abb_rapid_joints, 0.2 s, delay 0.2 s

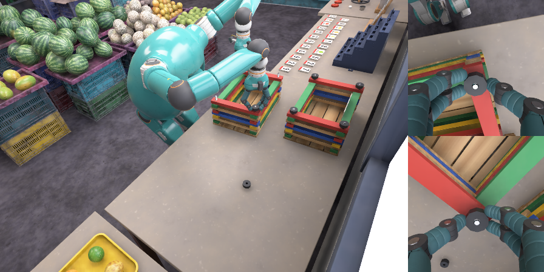R joints 123 67 -71 101 -75 98 -157, 507 -164 954, 0 -1 -100, 76 65 0, 22, tips 0 -20 145, 12 19 146, -12 20 147. L joints 148 72 -91 132 -60 80 155, 348 119 954, -1 0 -100, 37 93 -1, 23, tips 0 21 146, 12 -19 146, -12 -20 147. Torso joints 355. Base. Camera 745 -940 1585, -39 61 -69, 89 45 -10
T_ROB_R: MoveAbsJ [123.3,67.2,-71.2,101.3,-74.6,98.5,-156.7], vmax, fine, tool0;
T_ROB_R: g_MoveTo 22.4;
T_ROB_R: Set_thumb [0.0,-20.3,144.8];
T_ROB_R: Set_index [11.5,18.7,145.9];
T_ROB_R: Set_middle [-11.5,19.8,146.6];
T_ROB_L: MoveAbsJ [148.1,71.9,-91.4,132.1,-60.2,80.1,154.8], vmax, fine, tool0;
T_ROB_L: g_MoveTo 23.3;
T_ROB_L: Set_thumb [0.0,21.0,145.8];
T_ROB_L: Set_index [11.5,-19.0,146.0];
T_ROB_L: Set_middle [-11.5,-19.6,146.6];
Set_torso [355.0];
Set_base [0.0,0.0,0.0];

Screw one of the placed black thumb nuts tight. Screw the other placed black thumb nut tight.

T_ROB_R: MoveAbsJ [124.9,67.5,-73.8,101.2,-73.7,97.2,-134.5], vmax, fine, tool0;
T_ROB_R: g_MoveTo 5.6;
T_ROB_R: Set_thumb [0.0,-9.7,141.5];
T_ROB_R: Set_index [11.5,11.7,143.6];
T_ROB_R: Set_middle [-11.5,11.3,144.2];
T_ROB_L: MoveAbsJ [144.9,71.6,-87.9,132.1,-61.0,81.8,133.9], vmax, fine, tool0;
T_ROB_L: g_MoveTo 5.3;
T_ROB_L: Set_thumb [0.0,5.1,139.5];
T_ROB_L: Set_index [11.5,-9.4,142.8];
T_ROB_L: Set_middle [-11.5,-8.3,142.6];
Set_torso [356.1];
